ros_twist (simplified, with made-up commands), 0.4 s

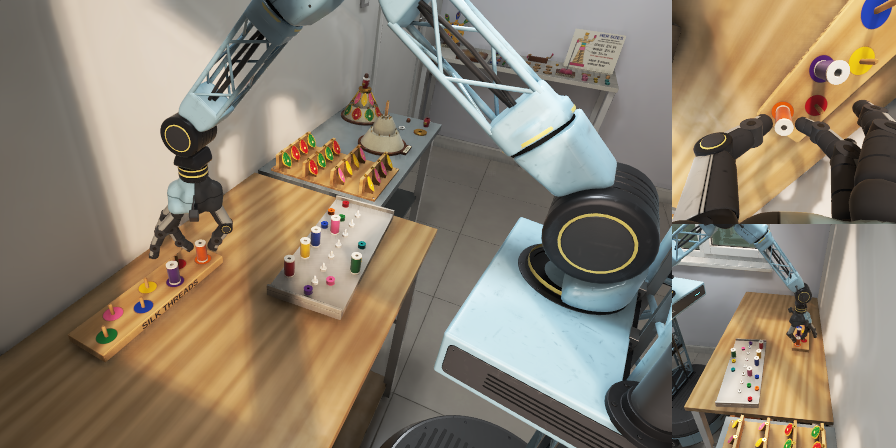R 777 148 73, 3 3 -100, 70 71 4, 30, tips 0 -28 176, 30 97 174, 0 26 178, -30 98 174. Camera 94 637 713, 44 -69 -58, -81 -58 6

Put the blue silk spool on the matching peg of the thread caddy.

twist: {linear: {x: 0.001, y: -0.002, z: 0.024}, angular: {x: 0.00, y: 0.00, z: 0.00}}
gripper: {position: 0.033}
thumb: {thumb_x: 0.000, thumb_y: 0.000, thumb_z: 0.000}
index: {index_x: 0.000, index_y: 0.055, index_z: -0.032}
middle: {middle_x: 0.000, middle_y: 0.000, middle_z: 0.000}
ring: {ring_x: 0.000, ring_y: 0.056, ring_z: -0.036}
